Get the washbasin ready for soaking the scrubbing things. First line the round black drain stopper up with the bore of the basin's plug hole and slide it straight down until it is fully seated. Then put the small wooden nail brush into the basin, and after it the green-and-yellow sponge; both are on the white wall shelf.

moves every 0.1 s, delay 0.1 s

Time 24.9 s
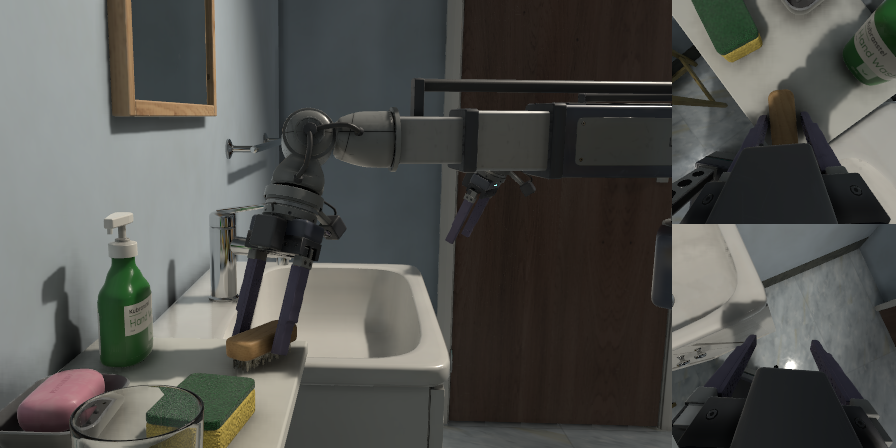C510 R563569593464591522551500586080e607512567 L480570425479592468417501555044e518512448

L501498501500500500464
hold
hold
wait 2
L501495501497500502500
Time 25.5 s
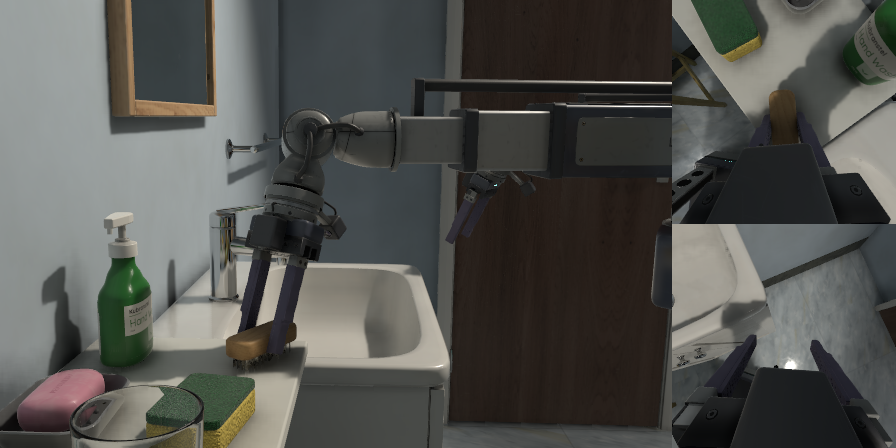C510 R563569593464591522551500586080e607512567 L480570425479593468417500555035e518512448

L502492504494500504500
L505489516492501506500
L507488529492502506500
L508492540495503504500
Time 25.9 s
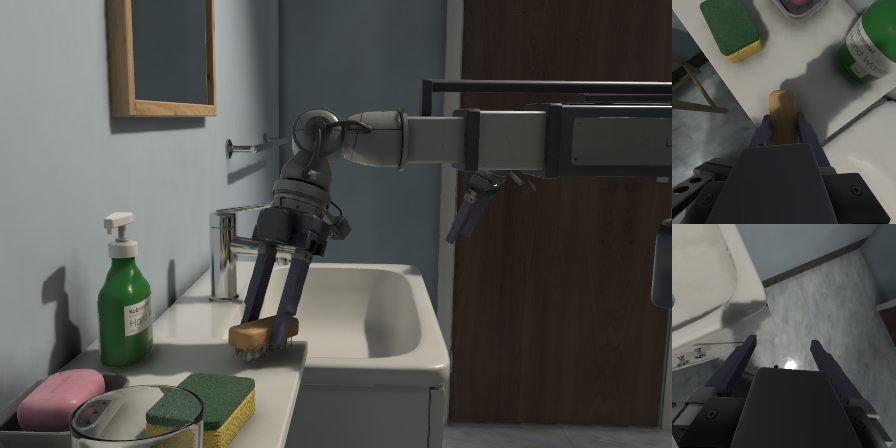C510 R563569593464591522551500586080e607512567 L481567430473588460417500556035e524512458

L508497546499504501500
L508500549501505499500
L508502549502505498500
L508503549503504498500
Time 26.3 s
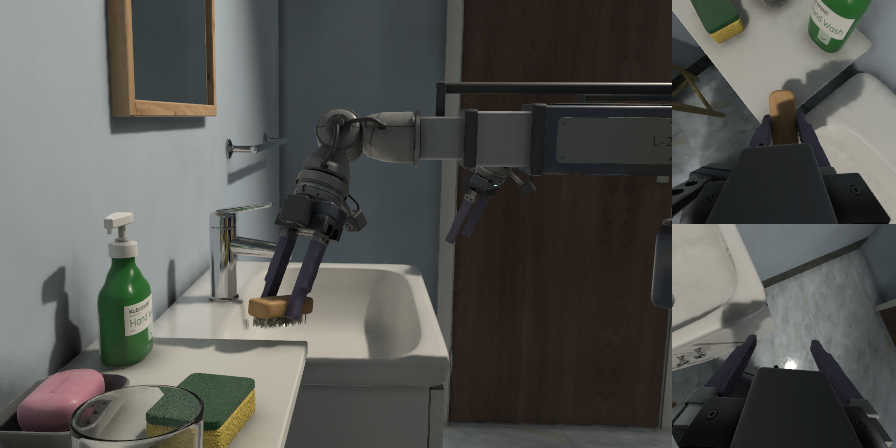C510 R563569593464591522551500586080e607512567 L484566450470586460421501561035e528512474

L507503549503504498500
L508503549503505497500
L508503548503505497500
L508503549503505498500
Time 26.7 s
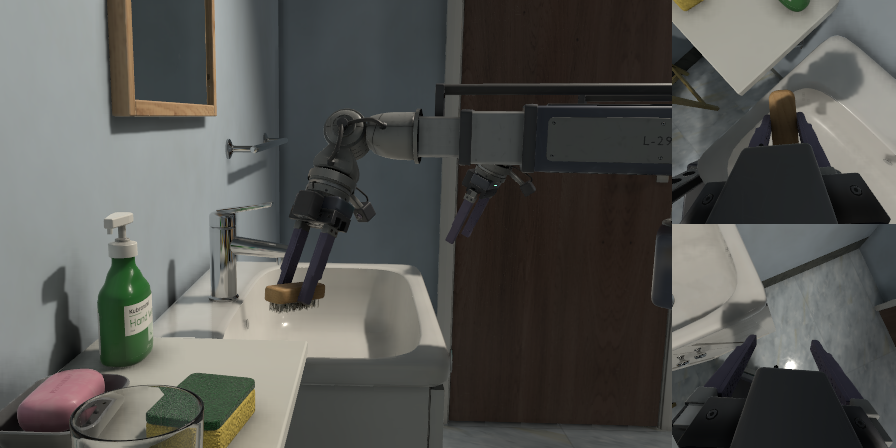C510 R563569593464591522551500586080e607512567 L487568471470589465425501566035e530512488

L508502549503504498500
L508503549503504497500
L508503547503504497500
L506502537503504498500
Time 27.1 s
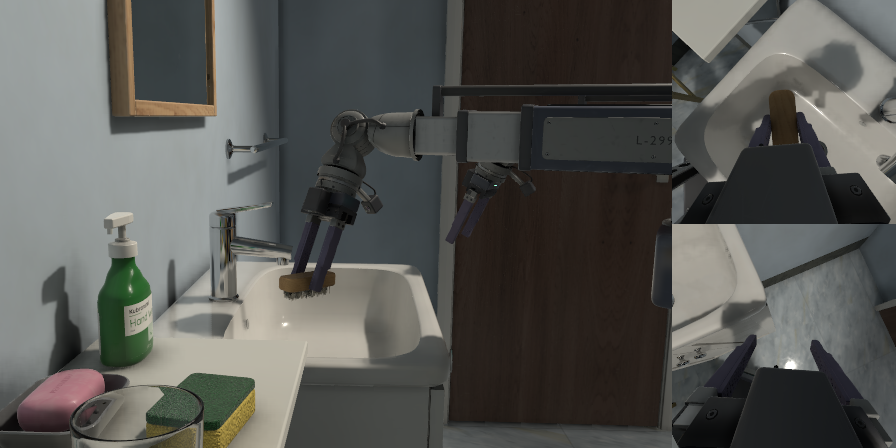C510 R563569593464591522551500586080e607512567 L489570493471591471430501571035e531512503

L505501525502503498500
L503500513
hold
hold
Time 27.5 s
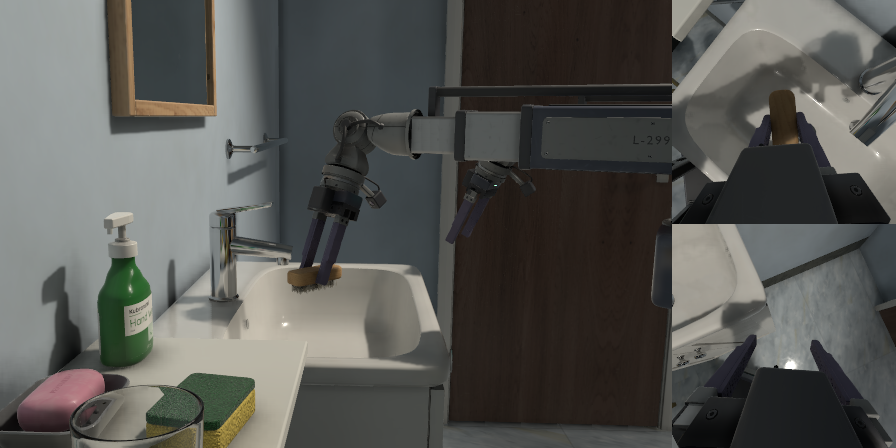C510 R563569593464591522551500586080e607512567 L491570502472592474432501573035e531512508

hold
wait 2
L500498499
hold
hold
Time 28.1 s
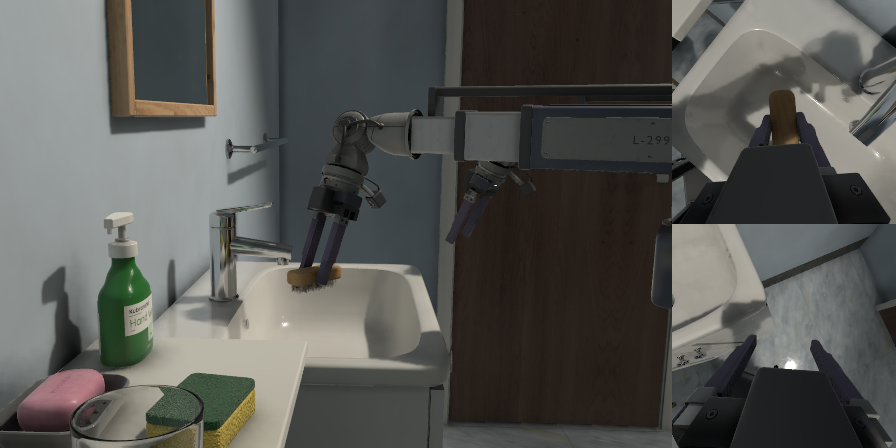C510 R563569593464591522551500586080e607512567 L491570502472592474432501573035e531512507

hold
R501500500 L500500500
R501505500e500505500 L500504500e500505500
R500511500e500511501 L501510500e500511500
R500517501e500517501 L501516500e501517500
R501522500e499520501 L500521500e499520499
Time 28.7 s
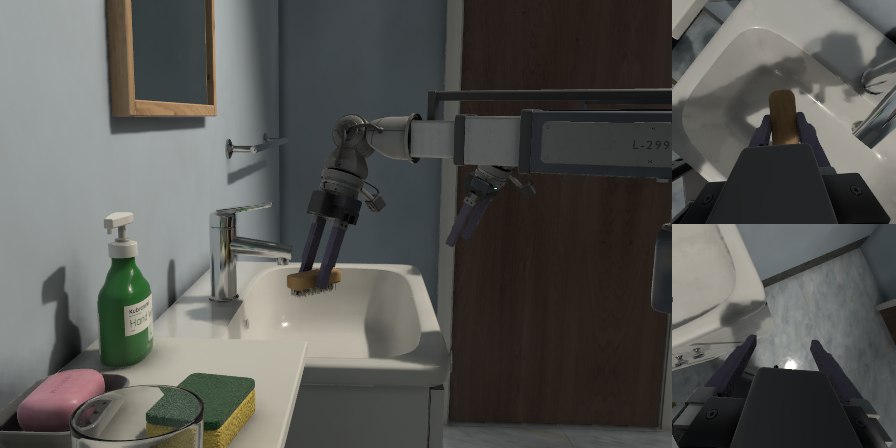C510 R563573593464591522551500586080e607517567 L491574502472593474432501573035e531517507

R501526500e497522502 L500526500e498522498
R500528500e496522502 L501527500e498522498
R500527500e497521502 L501526500e499521499
R501525500e499522500 L500525500e499522500
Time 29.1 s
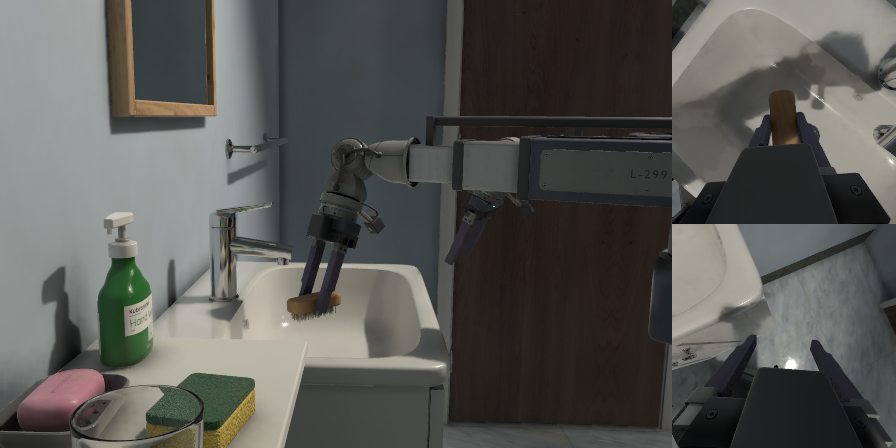C510 R563583593466591521551500586080e607527568 L491584502474593475432500573035e530527507

R501526500e499522501 L500526500e499522500
R500526500e499521501 L500525500e500521500
R500527500e498522501 L501526500e500522500
R501526500e500522500 L501525501e500522500
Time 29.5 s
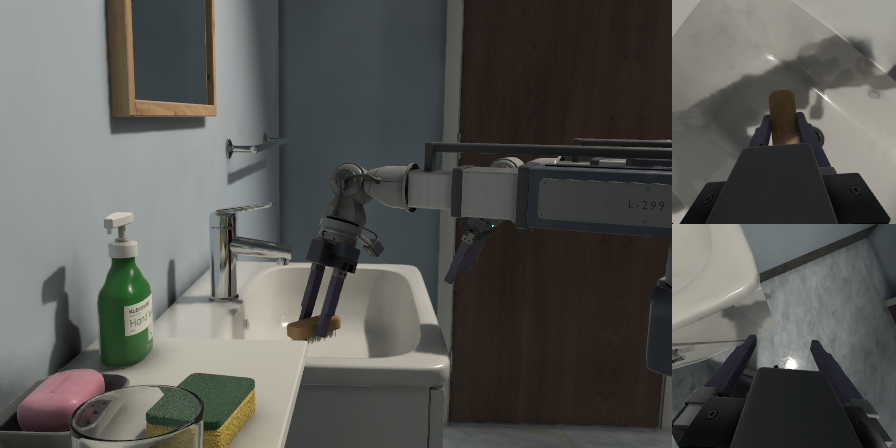C510 R563592593466592521551500586080e607534568 L491593502474593475432501573035e530534507

R501526500e500522500 L500526501e500522500
R500526500e500522500 L500526500e499522500
R500526500e499522501 L501526500e500522499
R500526500e499522501 L501526500e500522499
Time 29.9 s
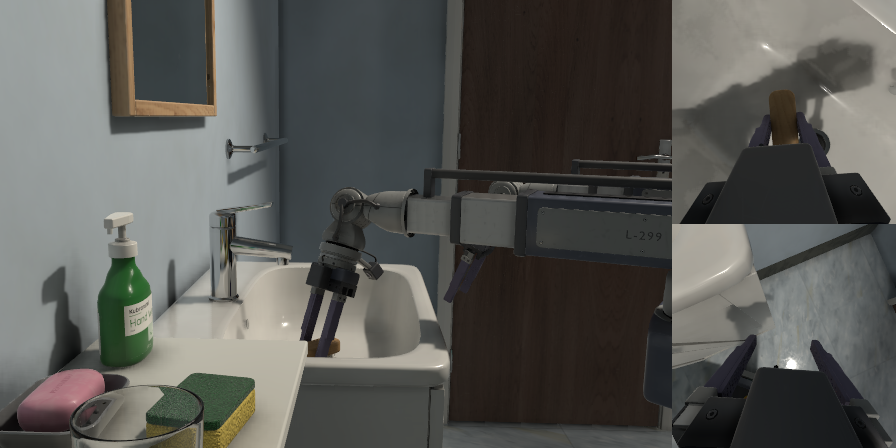C510 R563603593466592521551500586080e607547567 L491604502474593475432501573035e530547507

R501525500e500521500 L500525500e500521500
R501522500e502522499 L500522500e501522501
R500516500e503519498 L500516500e503519502
R500509500e501511499 L501508500e502511501
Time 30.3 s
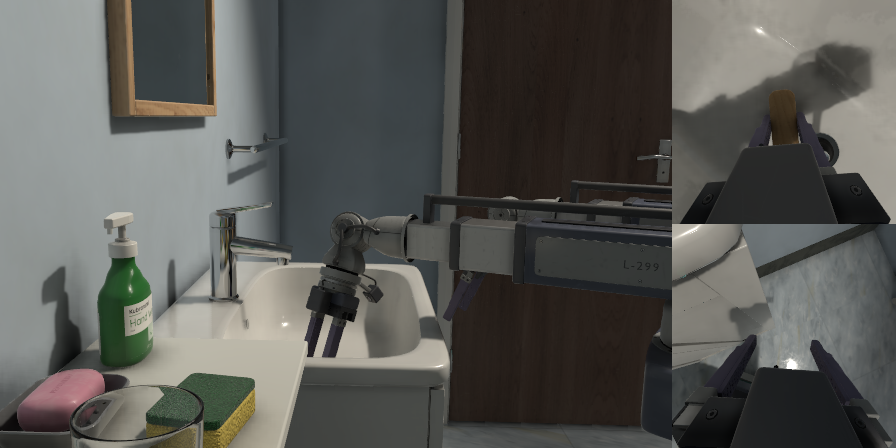C510 R563612593465591522551500586080e607556567 L491614502473593474432501573035e530556507

hold
hold
hold
hold
L500499500500500500523
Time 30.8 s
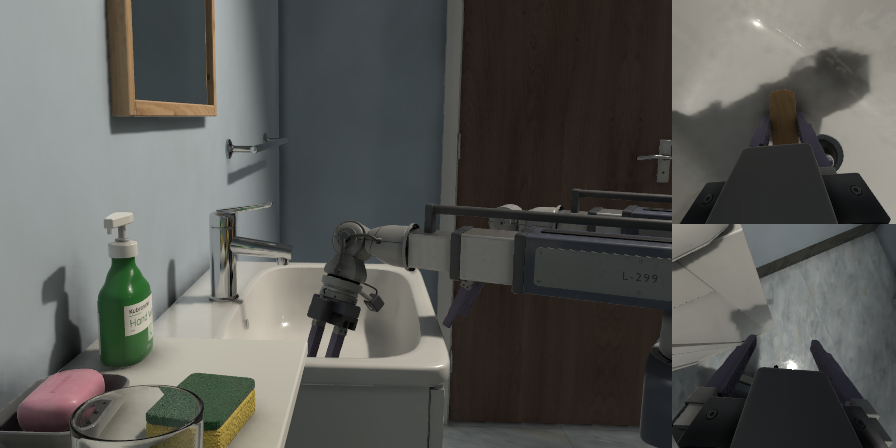C510 R563614593464591522551500586080e607557567 L491615502472592474432501573035e531557507

hold
hold
hold
hold
hold
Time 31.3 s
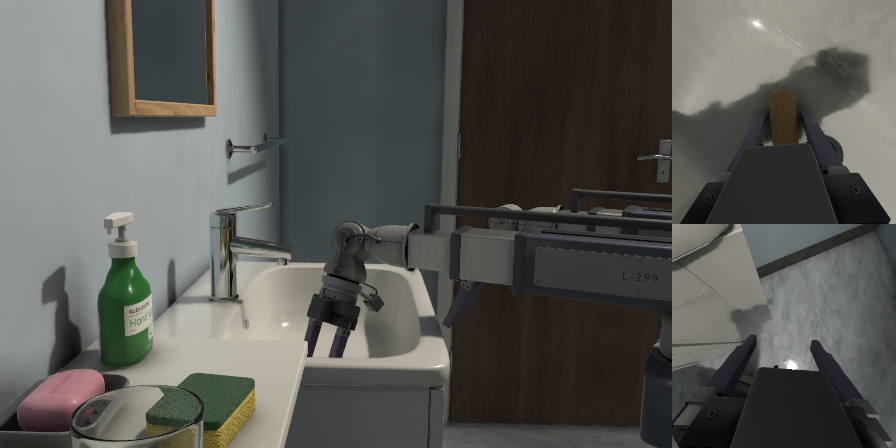C510 R563614593464591522551500586080e607557567 L491615502472593474432501573058e531557507

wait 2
R501498501 L500498500
R501494501e500495500 L500494500e500495500
R500488500e500489500 L501488500e500489500
R500482500e499483500 L501482500e501483500
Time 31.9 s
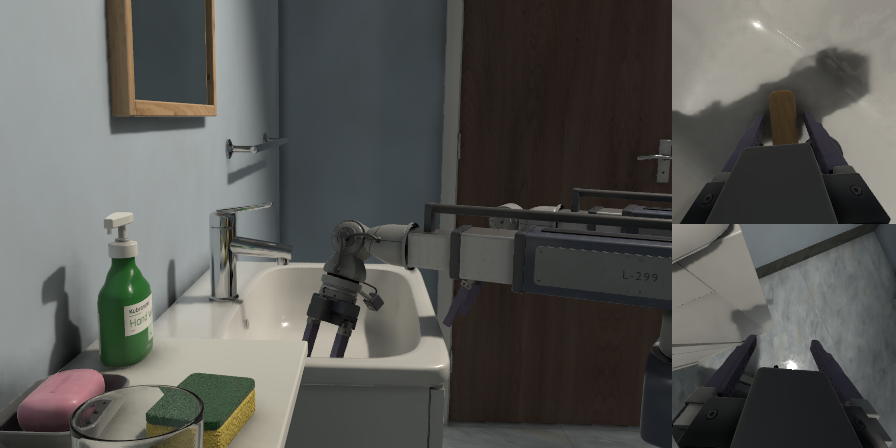C510 R564612593464591522551500586080e608555567 L491614502472593474432501573058e531555507

R500477500e501480499 L501477500e501480501
R500473500e503478498 L500473501e502478502
R501470500e504478497 L500470501e503478503
R501472500e502478499 L500472500e502478501
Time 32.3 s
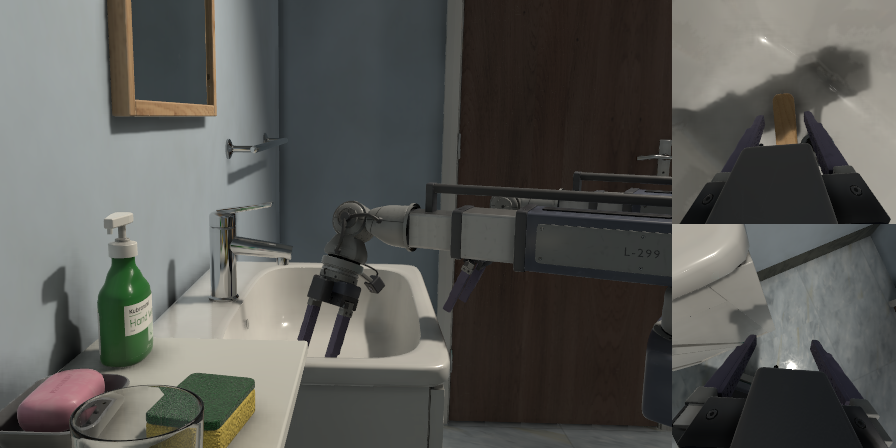C510 R563603593463590522551500586080e608545566 L491604502472592473432501573058e531545508

R501473500e501479500 L501472500e501479500
R500473500e500478500 L500473500e501478500
R500472500e501478499 L500472500e501478500
R500473500e500479500 L500473500e501479500
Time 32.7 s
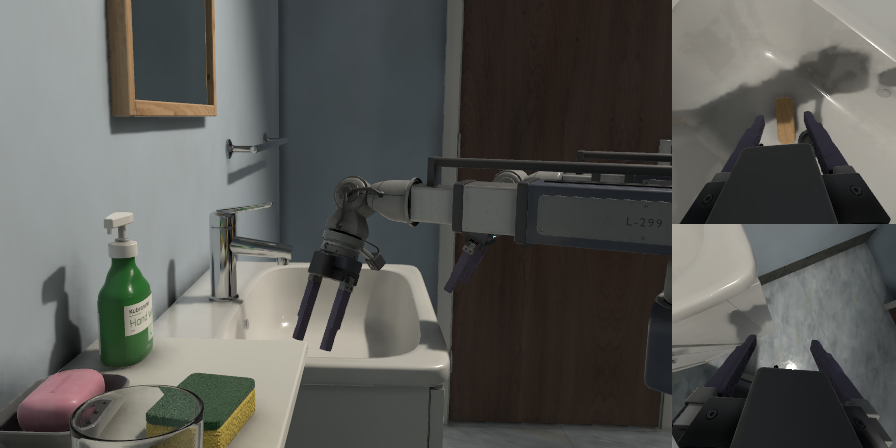C510 R563593593463590523551500586080e608535566 L491594502471592473432501573058e531535508

R501473500e500478500 L501472500e501478500
R501473500e501478500 L501472500e501478500
R500473500e500479500 L501473500e501479500
R500473500e500478500 L500473500e500478500
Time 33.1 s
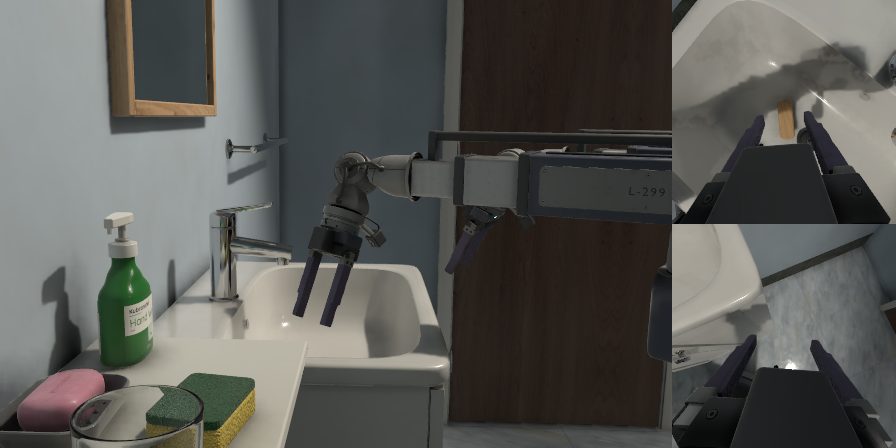C510 R564584593463590523551500586080e608527566 L491585502471592473432501573058e531527508

R500473500e500478500 L500472500e500478500
R501475500e500479500 L500474500e500479500
R501478500e498478502 L501477500e499478498
R500484500e497483502 L501483500e498483498
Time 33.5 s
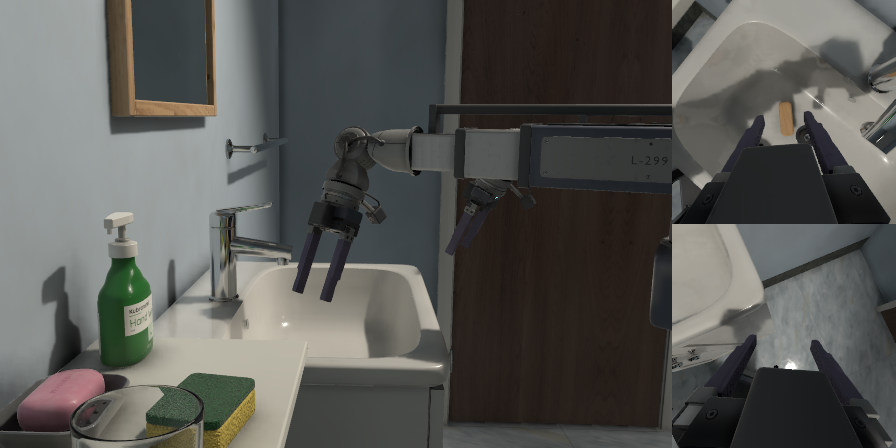C510 R564573593463590522551500586080e608515567 L491574502472592473432501573058e531515508

R500491500e498492501 L500491500e499492499
R500498500 L500498500
hold
hold
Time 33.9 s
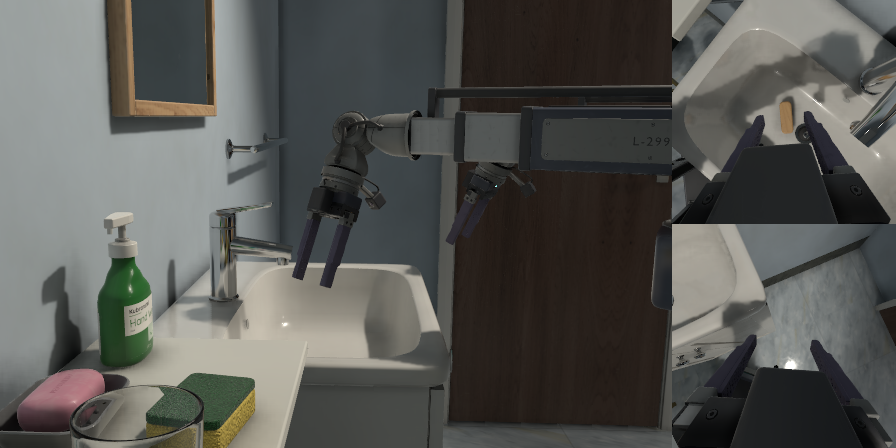C510 R563570593464591522551500586080e607513567 L491571502473593474432501573058e531513507

hold
L499499489500498501522
L496498477499496501500
L494498464499493501500
L493498454499491501500
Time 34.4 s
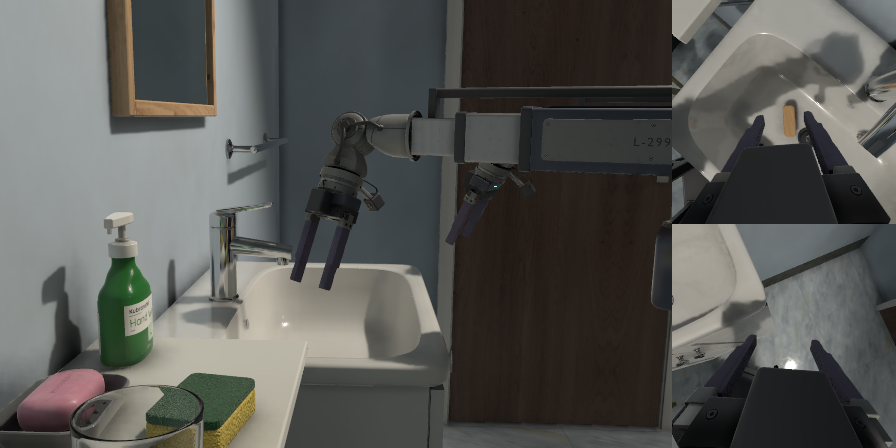C510 R563570593464591522551500586080e607513567 L490571495473592472429500571058e529513501

L492497449498491501500
L492497449498491502500
L492497449498490502500
L492497450498490502500
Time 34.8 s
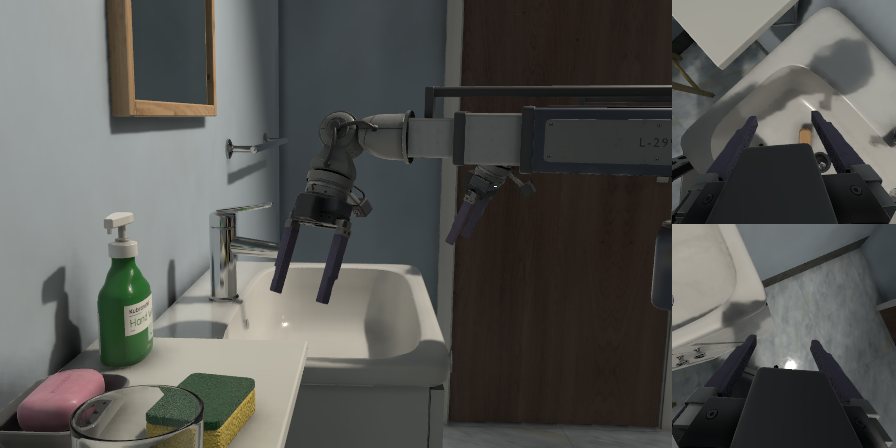C510 R563570593464591522551500586080e607513567 L487570473476591467420500560080e526513485

L491497450497491502500
L492496450497491501500
L492495450497491501500
L492495449497491502500
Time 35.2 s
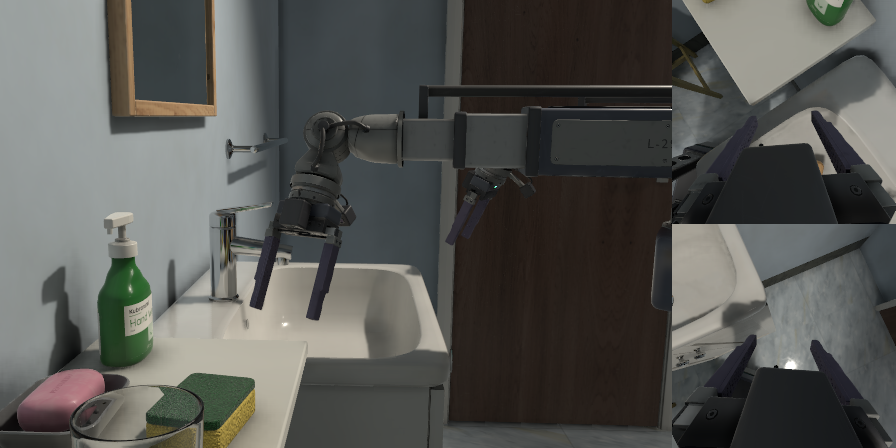C510 R563570593464591522551500586080e607513567 L483569451479590461412501548080e521513471

L492494449496491502500
L492494449495490502500
L492493450495490502500
L492493449495491502500
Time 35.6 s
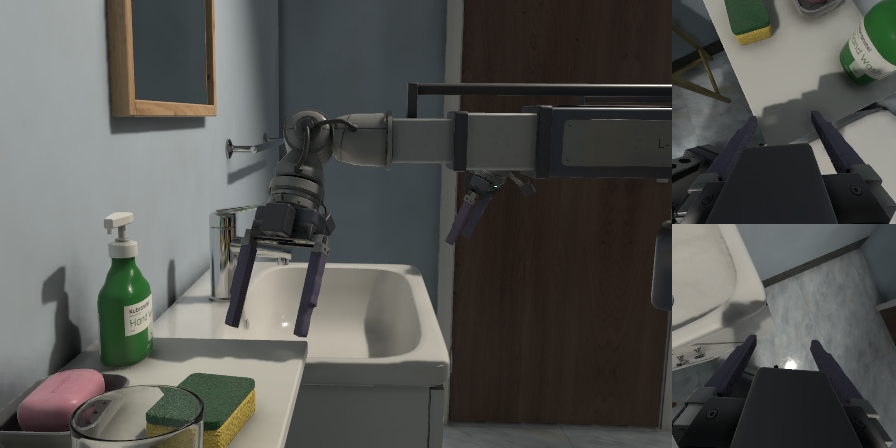C510 R563570593464591522551500586080e607513567 L480567428483587453406500534080e515513456

L493492449494491502500
L493492451494491502500
L494493462496493501500
L496495474497495501500
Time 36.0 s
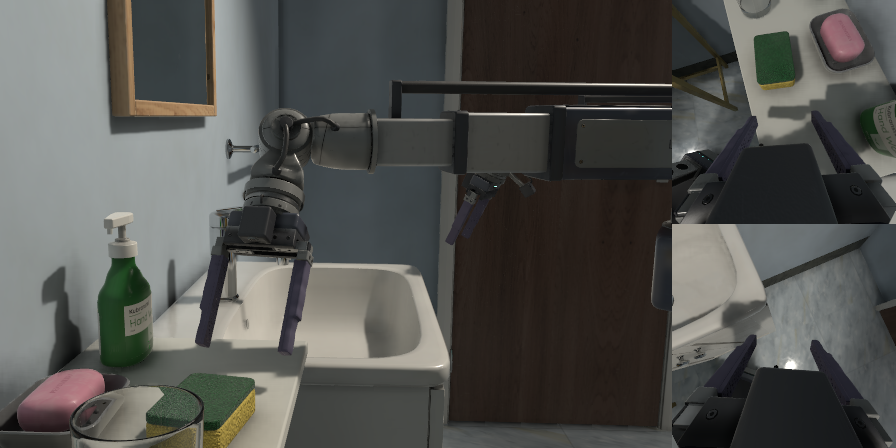C510 R563570593464591522551500586080e607513567 L477565408487583446403500523080e510513446

L499496488
hold
L501498501
hold
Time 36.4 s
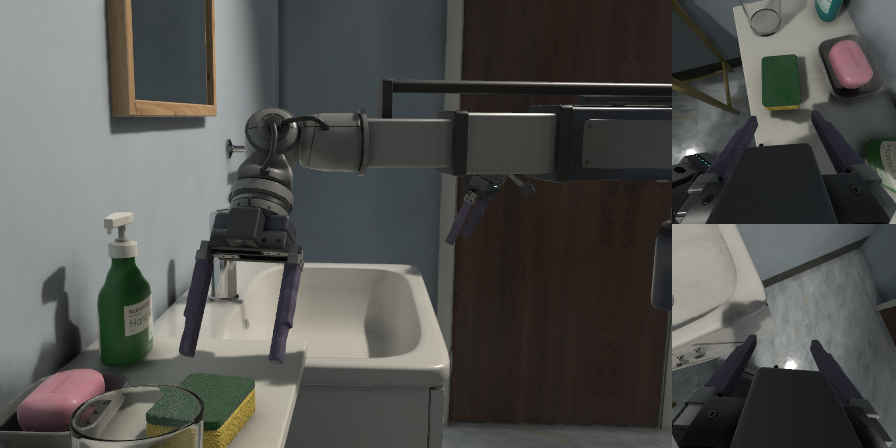C510 R563570593464591522551500586080e607513567 L476564401489581443402500519080e508513441

hold
hold
hold
L501498502
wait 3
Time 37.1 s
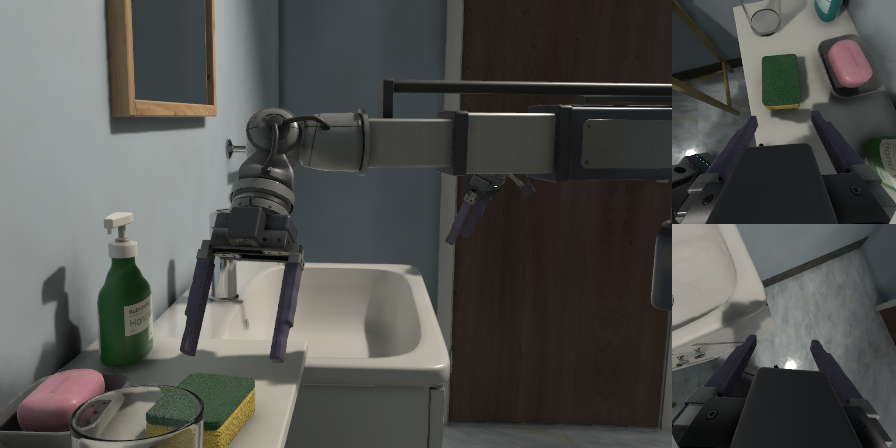C510 R563570593464591522551500586080e607513567 L477564401489581443402500519080e508513441

L499501490502500499500
L497504479504501499500
L494508471508501498500
L493511469511501498500
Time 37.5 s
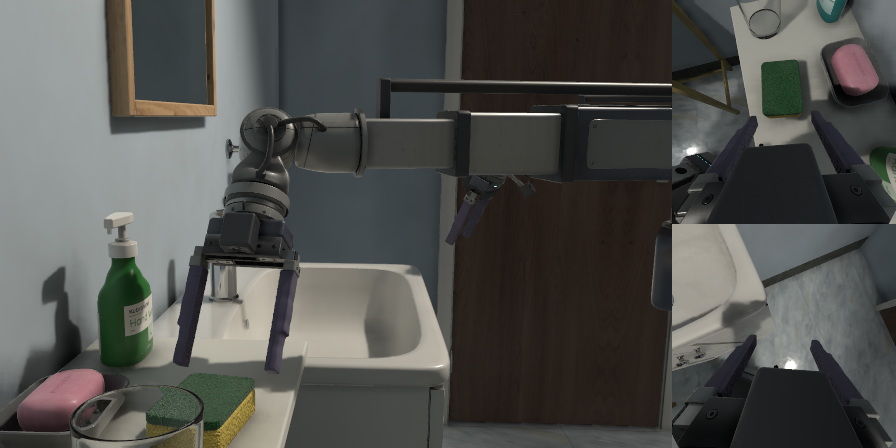C510 R563570593464591522551500586080e607513567 L475566393490585448402501519080e506513432

L494510473511500498500
L496507481509500498470
L498504488506500499500
L499502492504500499500
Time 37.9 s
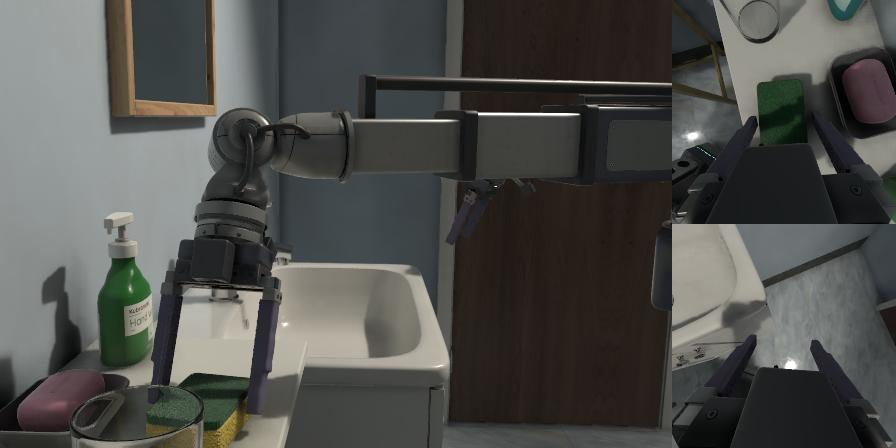C510 R563570593464591522551500586080e607513567 L473570384492591460402500520080e502513419

L500500496
hold
hold
hold
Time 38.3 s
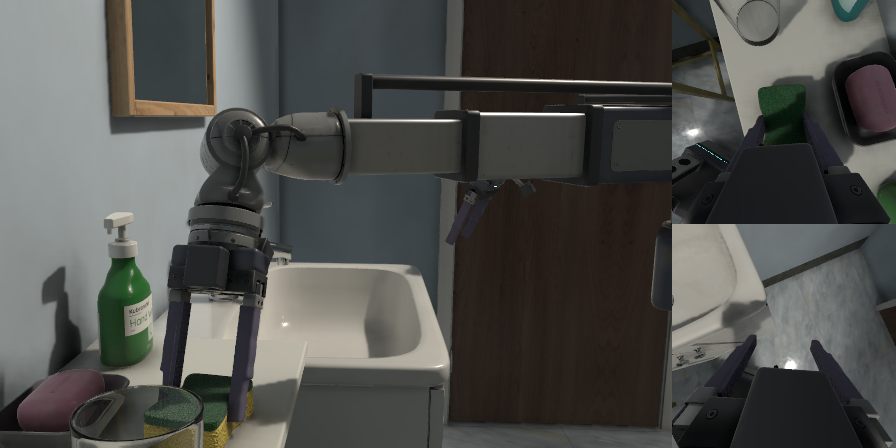C510 R563570593464591522551500586080e607513567 L473571383493592462402500520051e501513415

L501496502496500501500
L501491505492501502500
L504487514489503503500
L507484525487506504500
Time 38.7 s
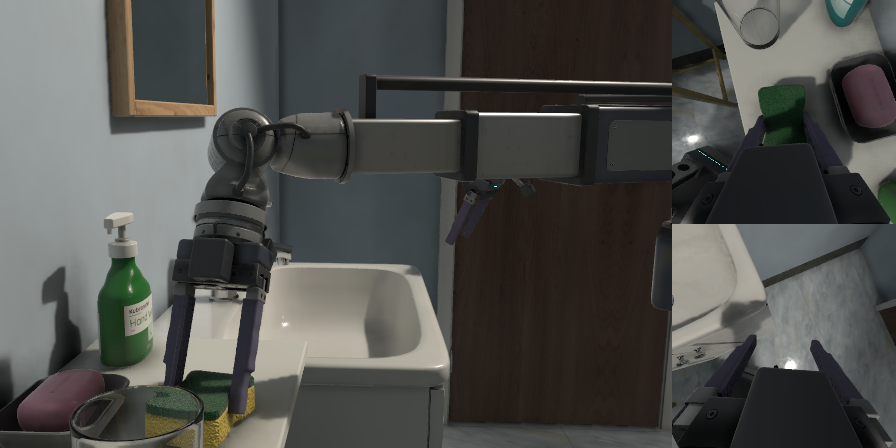C510 R563570593464591522551500586080e607513567 L474568385490588453402500522051e504513423

L511487537490511503500
L513492547495515501500
L514497551498516500500
L514499553501516500500
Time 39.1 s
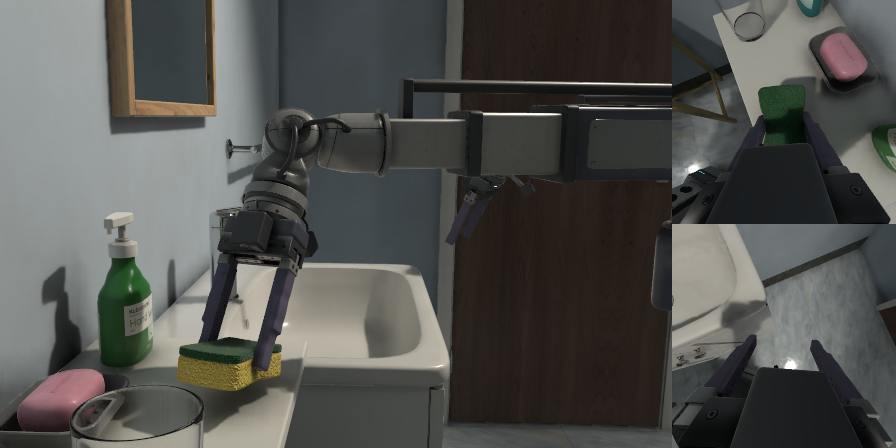C510 R563570593464591522551500586080e607513567 L478565402479582447407501538051e514513437

L514501552502517500500
L514502552502517499500
L514502553502517498500
L514502553502517498500
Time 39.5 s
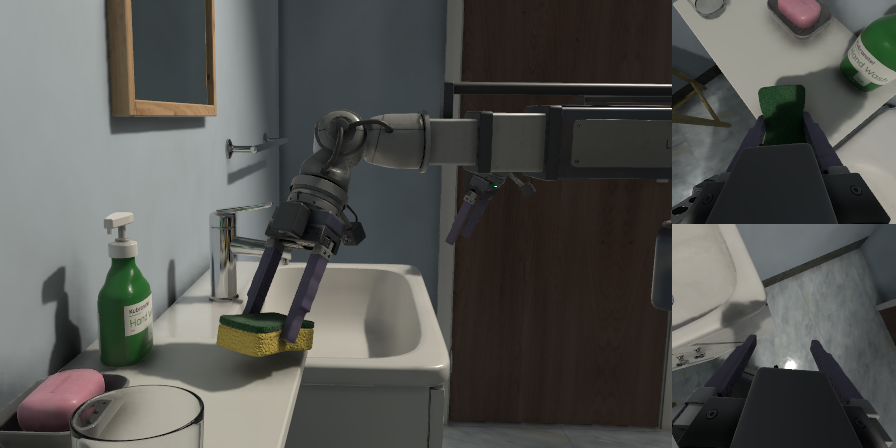C510 R563570593464591522551500586080e607513567 L484566428466584457422501563051e530513456

L514503553503517498500
L514503554503517498500
L514503553502518498500
L515503553502518497500
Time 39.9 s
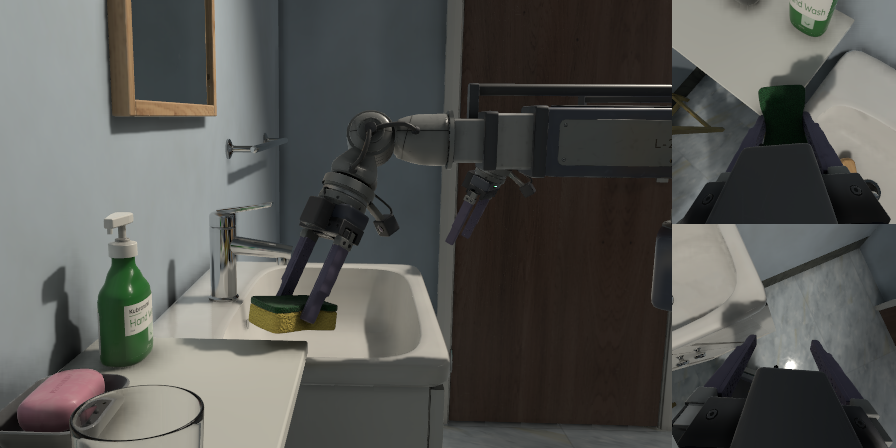C510 R563570593464591522551500586080e607513567 L489567451459586470441501581051e540513468

L515503553502517497500
L515503554502517497500
L515503554502518497500
L514503554502518496500
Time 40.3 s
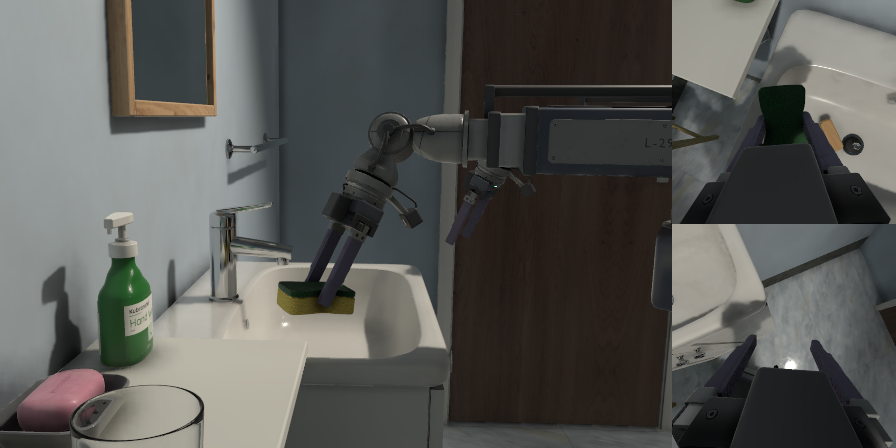C510 R563570593464591522551500586080e607513567 L495569475457589483465501594051e546513480

L513503553501517496500
L512502554501518497500
L511502554501518497500
L510502554501518497500
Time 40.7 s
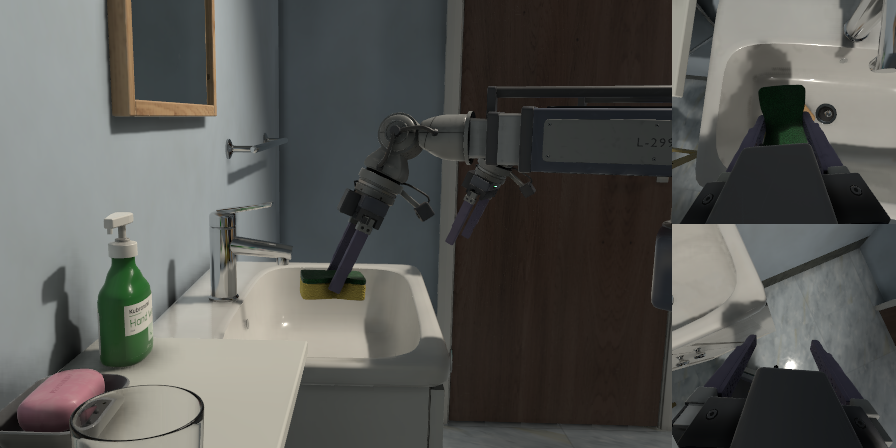C510 R563570593464591522551500586080e607513567 L500570499459591495491501600051e549513492

L507502553501518497500
L504501554501518498500
L499501553500518498500
L493500552500518499500
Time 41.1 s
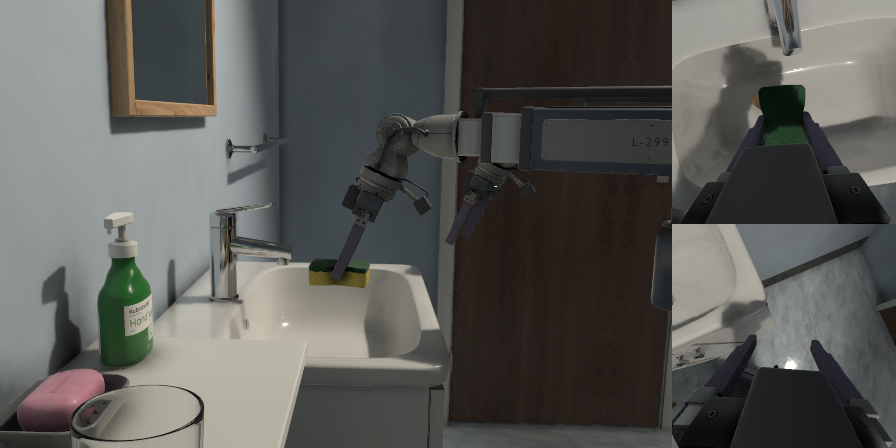C510 R563570593464591522551500586080e607513567 L501571522462592506518501598051e546513506

L486499552501518500500
L482499549501518500500
L484499538500514500500
L489499525501509500500
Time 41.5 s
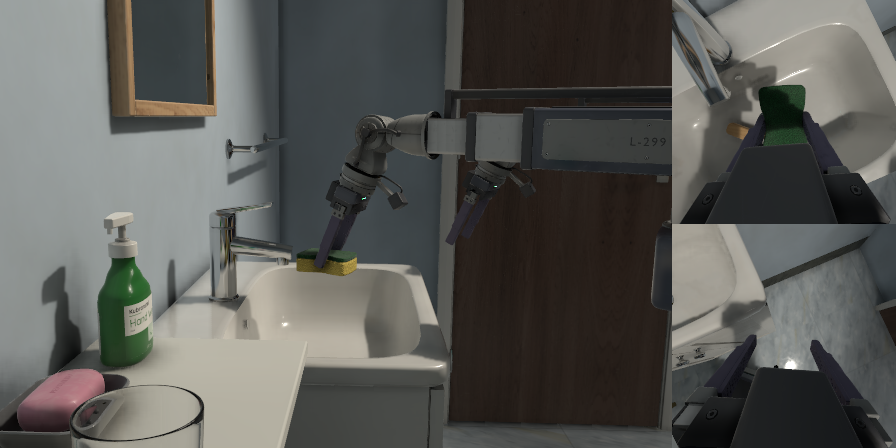C510 R563570593464591522551500586080e607513567 L494571542465593515542501591051e536513519

L495498512501505501500
L499498503
L500499500
hold
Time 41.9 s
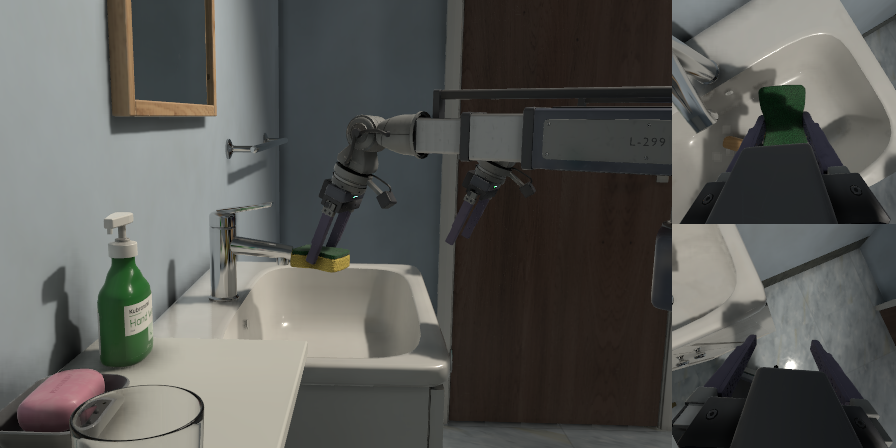C510 R563570593464591522551500586080e607513567 L492571546465592518546500589051e535513521

hold
R501502500e500503500 L501502500e500503500
R501508500e500509500 L501508500e500509500
R500514500e500515500 L500514500e500515500
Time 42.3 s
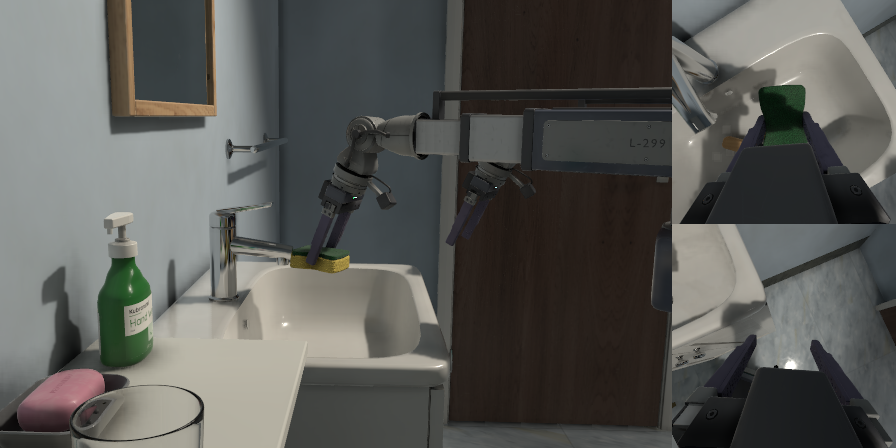C510 R564572593464591522551500586080e608515567 L492572546465592518546500589051e535515521

R500519500e499519501 L500519500e499519500
R500524500e498522502 L500524500e498522501
R500528500e496522503 L501528500e496522502
R500528500e497522502 L501528500e496522502
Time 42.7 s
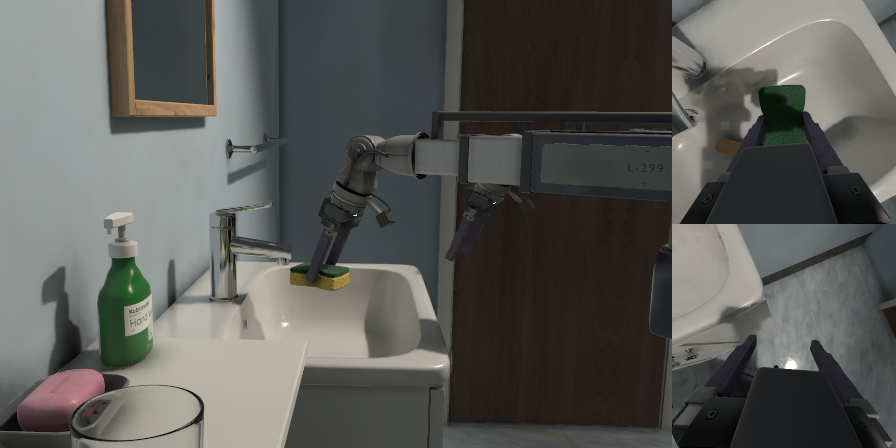C510 R563581593465591521551500586080e607524567 L492582546466593517546500589051e534524521

R501527500e498522501 L500527500e498522501
R501525500e500521501 L500526500e499521500
R501525500e500522500 L500525500e499522500
R500526500e499522501 L500526500e499522500
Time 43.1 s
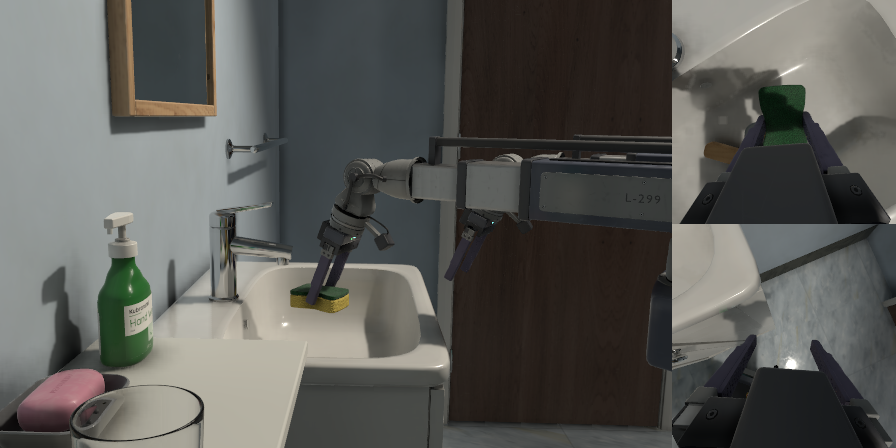C510 R563591593465591521551500586080e607534567 L492592546467593517546500589051e534534521

R500526500e499522501 L501526500e499522500
R500526500e499522501 L501526500e499522501
R501526500e499522501 L501526500e499522501
R501526500e500522500 L500526500e499522500
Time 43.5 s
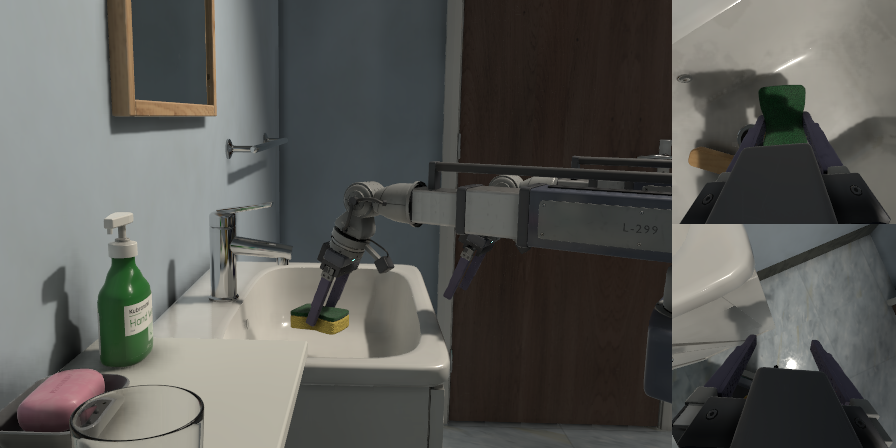C510 R563601593466592521551500586080e607544568 L492602546467593517546500589051e534544521

R501525500e500522500 L500526500e499522500
R500526500e499522501 L500526500e499522501
R500524500e500522500 L500524500e500522500
R500520500e502522498 L500520500e502522499
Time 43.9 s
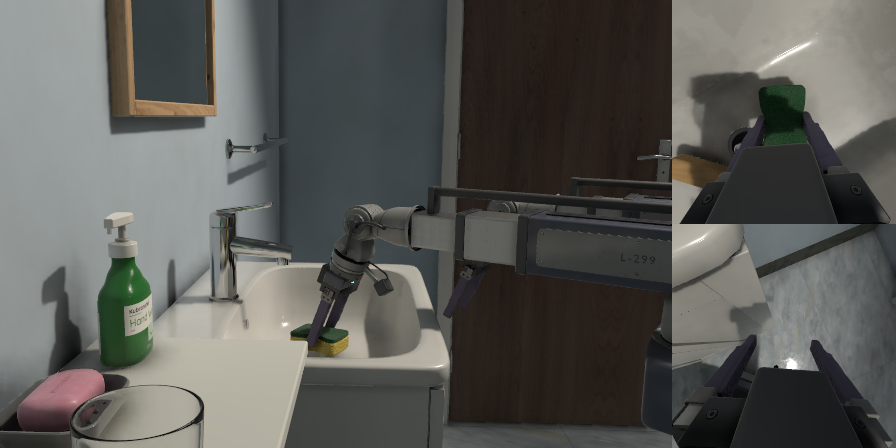C510 R563610593465591521551500586080e607551567 L492611546467593517546500589051e534551521

R501514500e503516498 L501514500e502516499
L501505500500500500500
R500499500
hold
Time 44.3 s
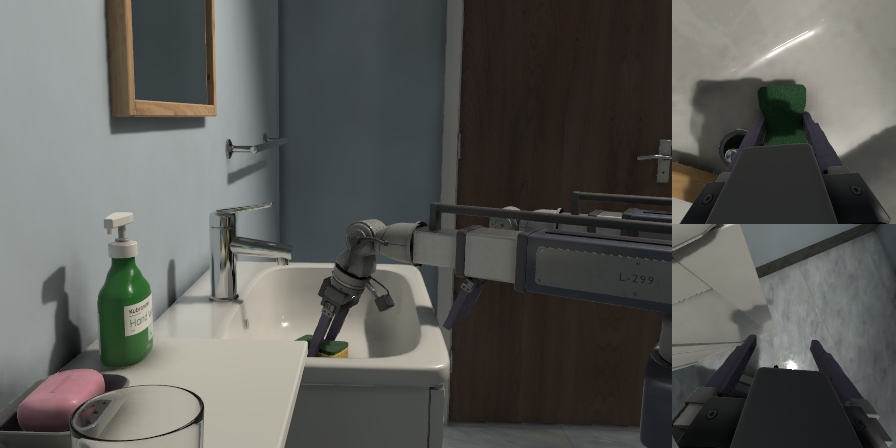C510 R564615593464591522551500586080e608558567 L492616546465592518546500589051e535558521

hold
L500500500500500500529
hold
hold
hold
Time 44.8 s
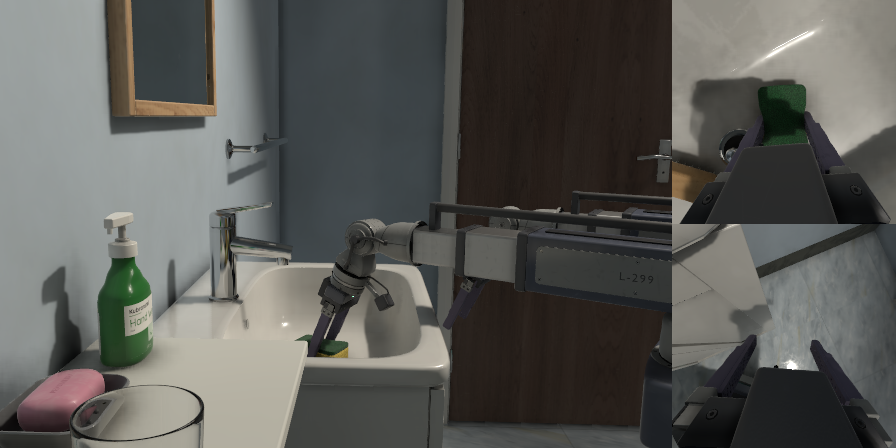C510 R563615593464591522551500586080e607558567 L492616546465592517546500589063e535558521

L500499500
hold
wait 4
L501499499
hold
